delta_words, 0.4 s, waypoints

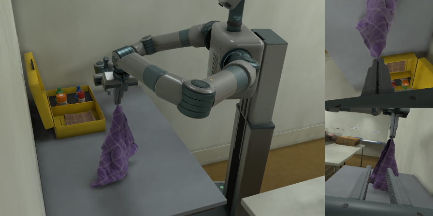R -206 798 1550, 37 4 -93, -93 0 -37, 36. L -159 707 1290, -16 90 41, -94 0 -35, 2. Base. Camera 1045, 2 49 87, 100 -4 0

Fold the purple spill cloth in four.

R away 1 L right 15 up 61 away 61 tipaway 3 ccw 1 tipleft 1 open 1 B500500500
